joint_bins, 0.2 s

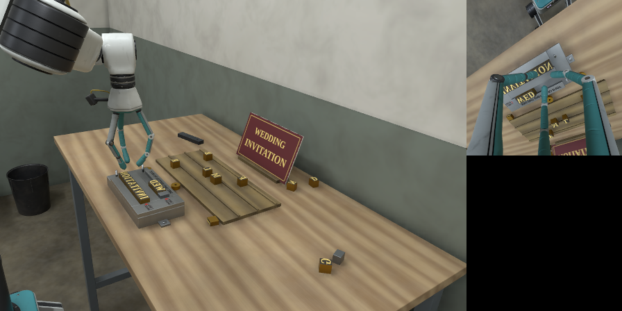R joints 62 58 -90 127 63 -82 42, 425 -215 91, 0 -3 -100, 87 49 -2, 32, tips 0 -23 200, 19 11 199, -19 12 199. Torso joints 534. Base. Camera 134 -1147 529, 51 76 -40, 84 -54 3

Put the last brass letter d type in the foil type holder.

128 128 128 128 129 128 127 47 128 128 128 128 128 128 128 128 128 128 142 98 128
